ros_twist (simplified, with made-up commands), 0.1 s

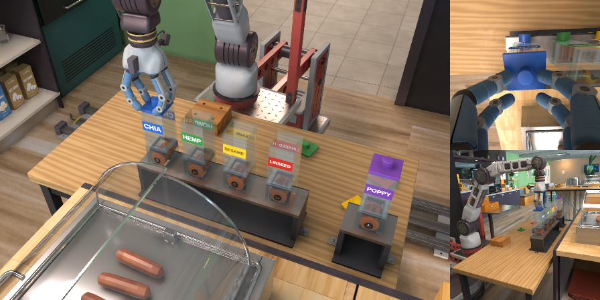R 910 117 286, 2 0 -100, -11 99 0, 31, tips 19 -23 146, 18 24 146, -18 23 147, -18 -23 146. Base. Camera 1538 699 865, -65 -40 -65, -52 86 -1

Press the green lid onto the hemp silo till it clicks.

twist: {linear: {x: 0.000, y: 0.000, z: 0.142}, angular: {x: 0.00, y: 0.00, z: 0.00}}
gripper: {position: 0.031}
thumb: {thumb_x: 0.000, thumb_y: 0.000, thumb_z: 0.000}
index: {index_x: 0.000, index_y: 0.000, index_z: 0.000}
middle: {middle_x: 0.000, middle_y: 0.000, middle_z: 0.000}
ring: {ring_x: 0.000, ring_y: 0.000, ring_z: 0.000}
cmd_vel: {linear: {x: 0.000, y: 0.000}, angular: {z: 0.00}}
